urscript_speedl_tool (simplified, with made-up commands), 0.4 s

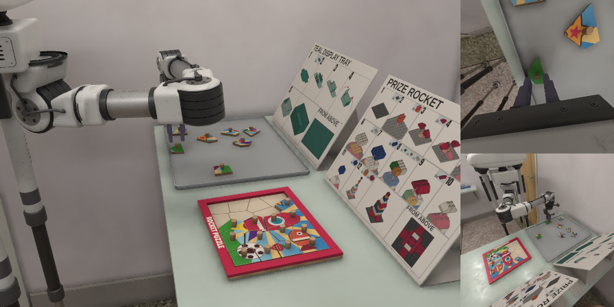R -171 478 1206, 0 100 0, 98 0 19, 24. Base. Camera 526, -1 41 91, 100 2 0

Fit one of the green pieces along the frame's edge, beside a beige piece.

speedl(in_tool([0.001, -0.002, 0.040, 0.00, 0.00, 0.00]), a=5)
rq_move(200)
set_base([0.000, 0.000, 0.000])
